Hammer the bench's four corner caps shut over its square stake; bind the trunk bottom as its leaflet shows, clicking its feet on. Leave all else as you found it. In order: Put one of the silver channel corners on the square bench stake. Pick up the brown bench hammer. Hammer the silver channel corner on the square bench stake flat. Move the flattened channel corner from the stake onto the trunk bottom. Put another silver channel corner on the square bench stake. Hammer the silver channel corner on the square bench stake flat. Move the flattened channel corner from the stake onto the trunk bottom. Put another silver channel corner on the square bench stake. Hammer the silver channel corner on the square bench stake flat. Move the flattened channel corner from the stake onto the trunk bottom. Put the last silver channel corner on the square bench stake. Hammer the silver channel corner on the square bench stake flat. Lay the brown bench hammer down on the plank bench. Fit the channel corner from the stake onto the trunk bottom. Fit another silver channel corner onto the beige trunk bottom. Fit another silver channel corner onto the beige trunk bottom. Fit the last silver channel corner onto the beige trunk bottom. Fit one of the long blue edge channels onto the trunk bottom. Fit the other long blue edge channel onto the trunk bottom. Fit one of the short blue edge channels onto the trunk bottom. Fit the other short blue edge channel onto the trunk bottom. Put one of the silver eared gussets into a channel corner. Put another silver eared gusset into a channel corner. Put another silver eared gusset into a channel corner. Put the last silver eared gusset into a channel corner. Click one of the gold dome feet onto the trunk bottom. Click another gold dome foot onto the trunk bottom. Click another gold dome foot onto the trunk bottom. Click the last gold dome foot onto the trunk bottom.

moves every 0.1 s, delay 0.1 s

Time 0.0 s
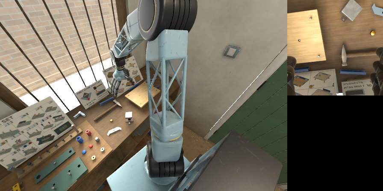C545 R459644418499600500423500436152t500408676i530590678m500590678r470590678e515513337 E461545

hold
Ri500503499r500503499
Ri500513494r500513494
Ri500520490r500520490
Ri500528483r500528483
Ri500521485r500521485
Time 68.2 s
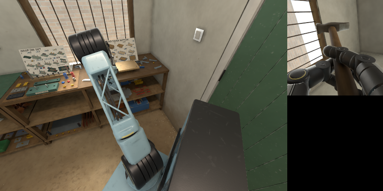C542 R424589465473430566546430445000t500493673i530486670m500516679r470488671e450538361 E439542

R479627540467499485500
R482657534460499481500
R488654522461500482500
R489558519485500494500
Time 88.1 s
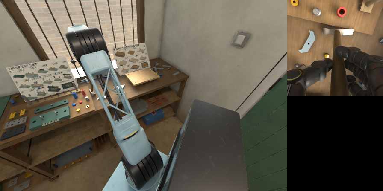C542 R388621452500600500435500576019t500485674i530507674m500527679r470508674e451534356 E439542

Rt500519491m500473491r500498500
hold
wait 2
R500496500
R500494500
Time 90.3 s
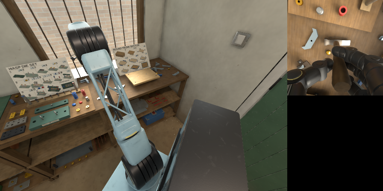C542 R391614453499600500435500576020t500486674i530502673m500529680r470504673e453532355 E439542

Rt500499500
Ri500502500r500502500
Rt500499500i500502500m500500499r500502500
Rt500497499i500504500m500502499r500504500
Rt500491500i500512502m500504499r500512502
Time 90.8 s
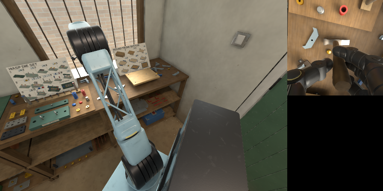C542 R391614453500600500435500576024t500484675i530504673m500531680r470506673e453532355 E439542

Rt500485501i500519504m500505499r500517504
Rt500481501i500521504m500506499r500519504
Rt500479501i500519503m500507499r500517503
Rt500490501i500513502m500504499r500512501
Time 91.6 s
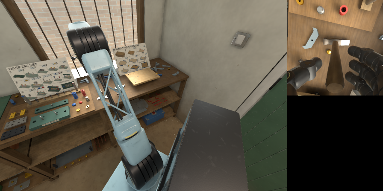C542 R391614453500600500435500576052t500463676i530534678m500537678r470534678e453532355 E439542

Rm500497500
Rm500497500
hold
R500500500501500499500
R500504500506502497500
R501508499512503495500
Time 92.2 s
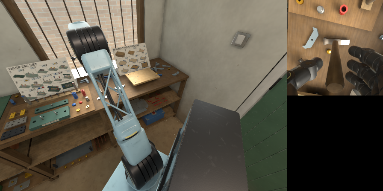C542 R391614453501600501435500576049t500463676i530535678m500535678r470534678e452532355 E439542

R501511497518505492500
R501511498520505490500
R500512498517504491500
R500511499512503494500
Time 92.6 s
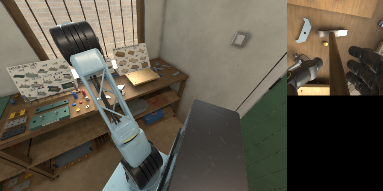C542 R392620453513596526440487579048t500463676i530535678m500535678r470534678e448527343 E439542

R501513500507501497500
R500514500
R500510500
Rt500501500i500498500m500499500r500499500
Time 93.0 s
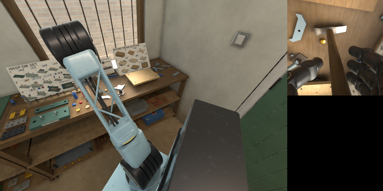C542 R392625453516594531441484579048t500463676i530535678m500535678r470534678e445527341 E439542

Rt500505500i500495500m500495500r500495500
hold
Rt500505500i500495500m500495500r500496500
Rt500505500i500495500m500495500r500496500
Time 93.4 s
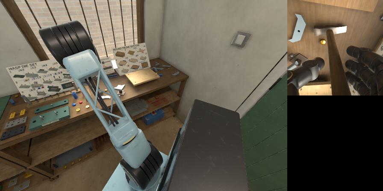C542 R392625453516594531441484579040t500467676i530530678m500530678r470530678e445527341 E439542

Rt500505500i500495500m500496500r500496500
Rt500505500i500495500m500495500r500496500
Rt500504500i500495500m500496500r500496500
Rt500504500i500495500m500496500r500496500
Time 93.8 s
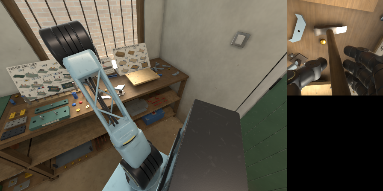C542 R392625453516594531441484579028t500473676i530524678m500524678r470525678e445527341 E439542

Rt500504500i500495500m500496500r500496500
Rt500504500i500495500m500495500r500496500
Rt500504500i500495500m500495500r500496500
Rt500499500i500495500m500501500r500496500
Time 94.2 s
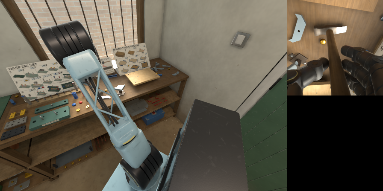C542 R392625453516594531441484579023t500476676i530519678m500522678r470521678e445527341 E439542

Ri500495500r500496500
Ri500495500r500496500
Ri500495500r500496500
Ri500495500r500496500
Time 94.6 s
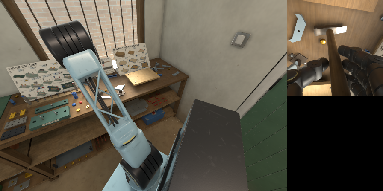C542 R392625453516594531441484579025t500475676i530512678m500523678r470516678e445527341 E439542

Ri500495500m500499500r500496500
Ri500496500r500496500
Rr500496500
Rr500495500
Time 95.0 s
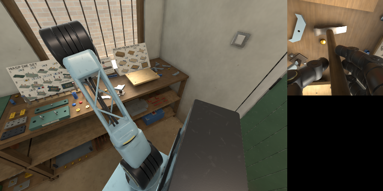C542 R392625453516594531441484579025t500475676i530507678m500523678r470511678e445527341 E439542

Rr500495500
Rt500505498i500497499m500496499r500499499
Rt500515495i500492497m500491497r500495497
Rt500524490i500487494m500486495r500491495
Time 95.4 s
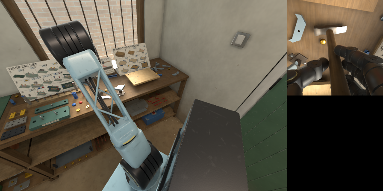C542 R392625453516594531441484579021t500478675i530504677m500522678r470507677e445527341 E439542

Rt500524490m500484495r500490496
Ri500492496m500482493
Rt500515493i500495498m500481493r500495498
Ri500497500m500480493r500497499
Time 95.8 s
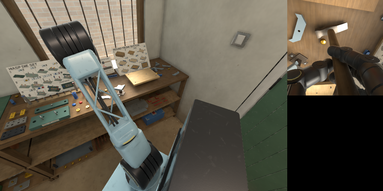C542 R393625453516594531441484579010t500488672i530493672m500521678r470497673e445527341 E439542

Rt500514494m500480493
Rm500480493r500498500
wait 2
Rt500515493i500499500m500479492r500499500
hold
R499499500
R499494500
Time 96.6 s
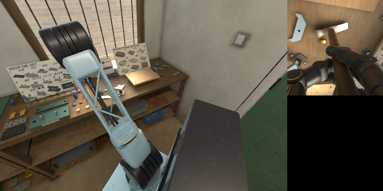C542 R392625453517593531440484579008t500488672i530491672m500519678r470494672e445528341 E439542

R500488500
R501483500m500478491r500499500
R501481499
R499477499
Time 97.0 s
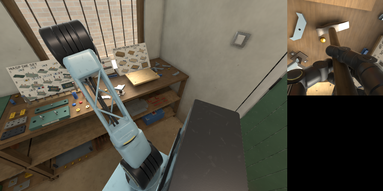C542 R392621453516594531441484579008t500488673i530491672m500519678r470494672e446527340 E439542

R499474499
R500474499t500515493m500478491r500499499
R501479500
R500488500
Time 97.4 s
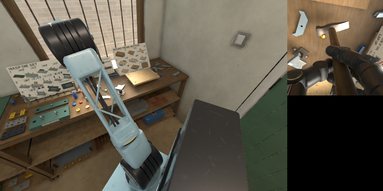C542 R392611453516594531440484579008t500488673i530491672m500519679r470493672e448525339 E439542

R500494500
hold
Rm500477490
hold
B495500501
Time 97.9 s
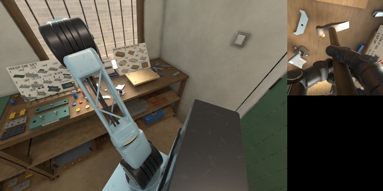C542 R392610453516594531441484579008t500488673i530491672m500519679r470493671e448525339 E439542

B487500503
B476500505
B466500508
B457499511
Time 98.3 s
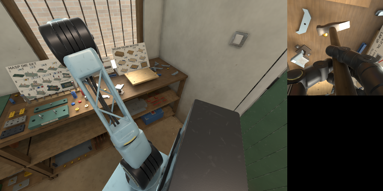C542 R393610453516594531441484579007t500488673i530491672m500519679r470493671e450525337 E439542

B450499512
Rt500514494i500500501r500500501 B442499512
B436499512
B432499513
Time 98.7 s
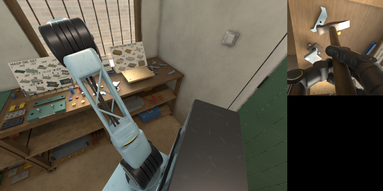C542 R393610453516594531441484579007t500488673i530491672m500519679r470493672e448525339 E439542

Rt500515493m500476489r500499499 B429499513
B427499513
B427499514
B429499513
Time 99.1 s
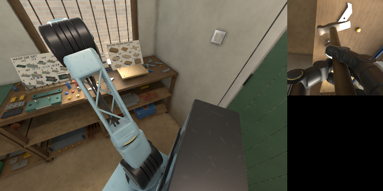C542 R392610453516594531441484579007t500488673i530491673m500519679r470492672e451525337 E439542

B432499513
B436499512
B442499511
B449499509
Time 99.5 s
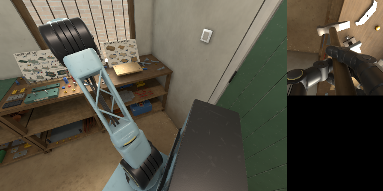C542 R392610453516594531440484579007t500488673i530491673m500519679r470492671e450525337 E439542

B457500507
Rt500515494i500501500m500475489 B466500505
B476500504
B486500503
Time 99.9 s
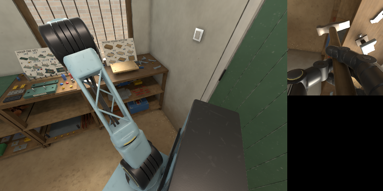C542 R392609453516594531440484579007t500489674i530491673m500519679r470492671e448525338 E439542

Rm500474488r500499500
hold
hold
hold
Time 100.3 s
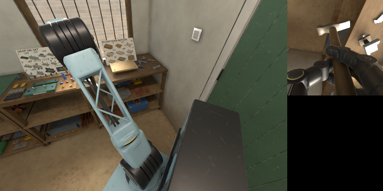C542 R392610453516594531440484579007t500489674i530491673m500519679r470491671e448525339 E439542

hold
hold
R493497506503499503500
R484496514506497507500
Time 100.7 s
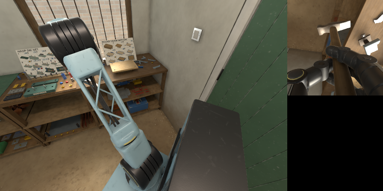C542 R392610453516594531441484579007t500489674i530491672m500519679r470491671e448525339 E439542

R474495522510495511500
R468495527513494513500i500502502m500473488r500499500
R461492531516493517500
R456491533519493520500
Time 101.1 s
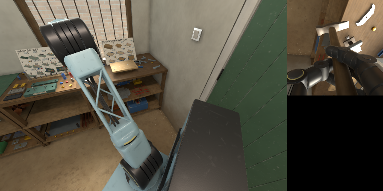C542 R380608463500589545439464571006t500489674i530491673m500518679r470491672e447526340 E439542

R457488532520494522500
R458487528519494522500
R463487524518495522500
R467488520518495523500
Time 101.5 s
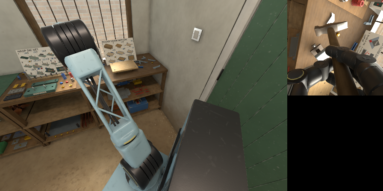C542 R364605474476575562447437556006t500489674i530490673m500518679r470491672e447527341 E439542

R471488515517496523500
R475489512517496522500i500504502m500474487r500498499
R481492507516496522500
R486495504516497522500
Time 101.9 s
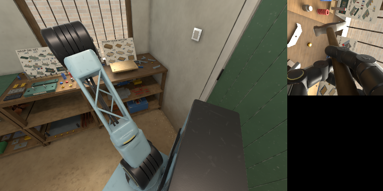C542 R350600482452547574468412536006t500488674i530489672m500517679r470490671e445528342 E439542

R500498505515498521500i500506503
R512502507514499520500
R530509511513501519500
R539513511513502518500
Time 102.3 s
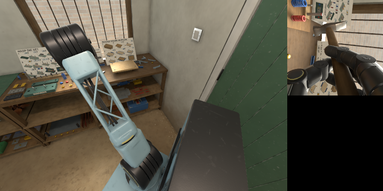C542 R351600485442520579493402519006t500488674i530489672m500516678r470490671e443531344 E439542

R546518506512504517500
R551520501512504517500i500508504
R556525494512505515500
R561528489511506514500
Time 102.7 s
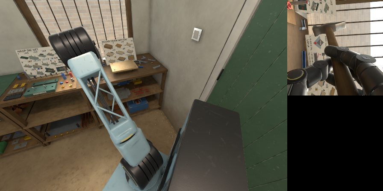C542 R367607487443499583511401507005t500487674i530489672m500516678r470490671e444533349 E439542

R564531483510507513500
R563531478510507511500
R555528477508507509500
R545523479506506507500i500509505
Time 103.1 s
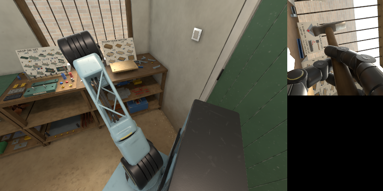C542 R393619480452482586525404493005t500487674i530488672m500516678r470490671e444538356 E439542

R532515483505505506500
R522511487
R512505494503502504500i500510506r500498499
R505501499503501503500
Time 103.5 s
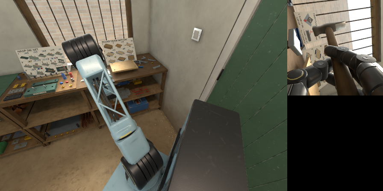C542 R409627473459476588530405488005t500487675i530488672m500516678r470490671e444541360 E439542

hold
hold
R503490498505500505500
R506480495509500507500
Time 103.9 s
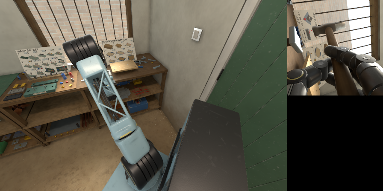C542 R409627473460475588530406487005t500487675i530488672m500516678r470490671e443541360 E439542

R509469492512500508500t500517492i500512506m500475487r500498498
R512462490514500509500
R515453488517500511500
R517447486519500512500
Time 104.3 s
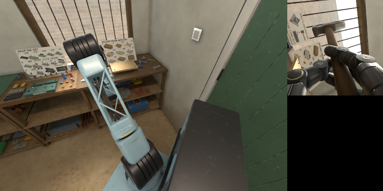C542 R413616470462462584537410476005t500487675i530488672m500516678r470489670e445539359 E439542

R517444486519499513500r500500501
R517446486519499512500
R515454489517500511500
R511462491515500510500
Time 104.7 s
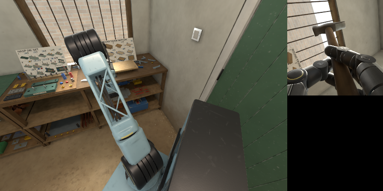C542 R421592463469437571550425456005t500487675i530489672m500516678r470490671e450535357 E439542

R508471493511500508500i500512507r500498499
R505483496508500505500
R498506503502499502500
R490535512494499498500
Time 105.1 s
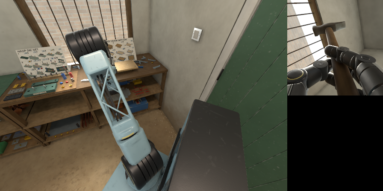C542 R424583460474428564555434448005t500487675i530489672m500516678r470489671e451534357 E439542

R482583527481499491500e479528521
R478624538469499485500
R481654535461499482500i500512506m500473486
R489654523461500482500
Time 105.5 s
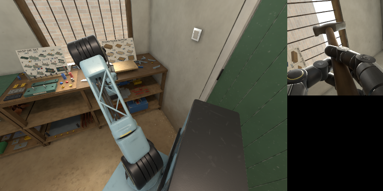C542 R417622473463456582543414473005t500487675i530489672m500516678r470489670e442550368 E439542

R491563518484500492500m500475486
R486449524511500506500t500520489i500501500m500483494r500502502
R487414512515500509500
R493446488504500504500i500506503m500486495r500501501
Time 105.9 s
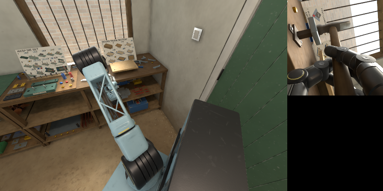C542 R412641481460473587535407487004t500487675i530486670m500515678r470489671e440555371 E439542

R497485473495500499500i500504502m500484494r500498499
R497493474494500497500
R499493483497500499500i500506503m500485494r500497498
hold
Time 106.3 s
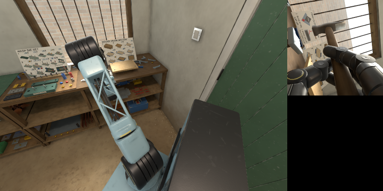C542 R410627473460476588534406490004t500488674i530486670m500515678r470490672e444540359 E439542

hold
hold
hold
hold
